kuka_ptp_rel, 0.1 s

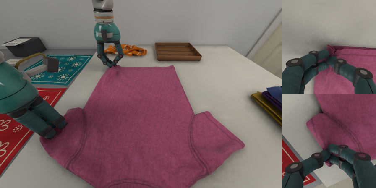R joints 102 -6 -95 71 -83 70 32, 296 197 838, -2 -4 -100, -45 -89 5, 0, tips 0 -7 143, 12 6 145, -12 7 145. L joints 90 26 -97 46 -77 71 -54, 590 124 834, 1 4 -100, -1 -100 -4, 0, tips 0 6 143, 12 -8 145, -12 -8 145. Torso joints 488. Base. Head 0 45. Camera 189 0 1048, 71 0 -71, 0 -100 0

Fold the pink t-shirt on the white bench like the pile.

R: PTP_REL {A1 0.19, A2 1.33, A3 0.32, A4 2.01, A5 -0.42, A6 -0.81, A7 0.28}
L: PTP_REL {A1 0.43, A2 0.50, A3 -0.53, A4 1.76, A5 -0.79, A6 -0.62, A7 1.58}
